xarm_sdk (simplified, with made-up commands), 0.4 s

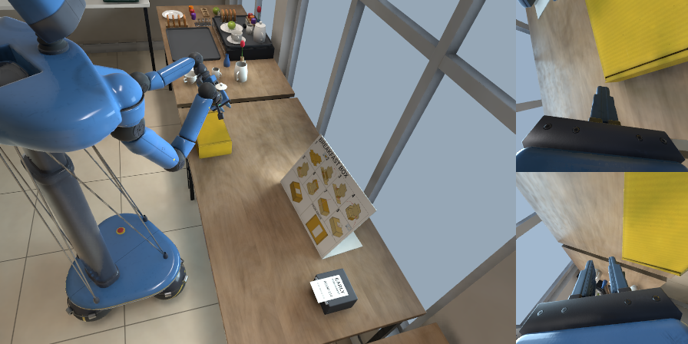R 653 -95 973, 64 14 -75, -72 45 -53, 26. L 723 33 907, 6 -61 -79, -40 71 -58, 0. Base. Camera -327 -1016 1971, 56 39 -73, 65 -76 9
right.set_servo_cartesian([653.0, -95.5, 973.0, -144.8, 23.1, -106.6])
right.set_gripper_position(238)
left.set_servo_cartesian([723.0, 33.0, 906.9, -143.9, -11.8, -158.8])
left.set_gripper_position(0)
base.move(0.0, 0.0, 0.0)

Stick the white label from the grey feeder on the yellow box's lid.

right.set_servo_cartesian([653.1, -95.4, 945.0, -144.8, 23.1, -106.6])
left.set_servo_cartesian([723.3, 33.1, 878.9, -143.9, -11.8, -158.8])
left.set_gripper_position(2)
base.move(0.0, 0.2, 0.0)
